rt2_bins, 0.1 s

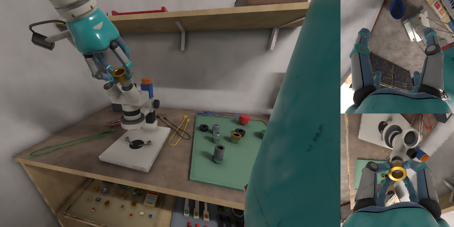R 428 -256 307, 21 -54 -81, 4 -82 56, 32, tips 0 -22 123, 23 0 123, 0 24 123, -23 0 123. L 374 303 486, -5 0 -100, 28 -96 -2, 126, tips 0 73 123, 73 0 123, 0 -73 123, -73 0 123. Base. Head -53 24. Camera 132 -73 342, 55 -73 -41, -80 -61 0

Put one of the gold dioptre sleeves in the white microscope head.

0 128 128 127 126 128 128 219 128 128 128 128 128 128 128 128 128 128 128 128 128 128 128 128 128 128 0 128 128 128 128 128 128 128 128 128 128 128 128 128 128 128 128 128
